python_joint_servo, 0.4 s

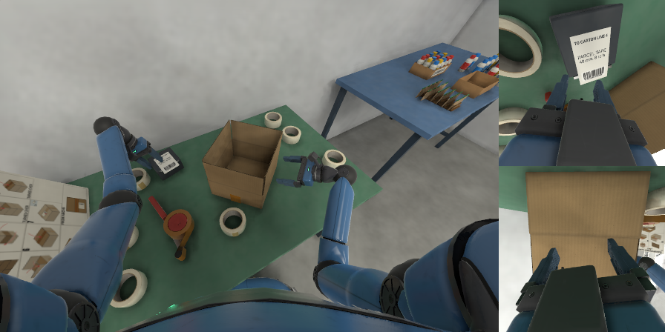R joints 21 6 107 65 -92 101, 538 -177 159, 46 80 -40, -89 41 -21, 94. L joints 23 47 57 20 -109 0, 647 375 125, 3 -35 -94, 30 -89 34, 50. Torso joints 630. Base. Camera 105 -6 768, 61 -5 -79, -7 -100 0
right.servo_j([0.372, 0.107, 1.866, 1.140, -1.600, 1.765])
right.gripper.move(0.094)
left.servo_j([0.400, 0.823, 0.990, 0.357, -1.907, 0.008])
left.gripper.move(0.050)
torso.move(0.630)
base.move(0.000, 0.000, 0.000)

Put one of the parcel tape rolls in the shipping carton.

left.servo_j([0.397, 0.815, 1.017, 0.005, -1.840, -0.262])
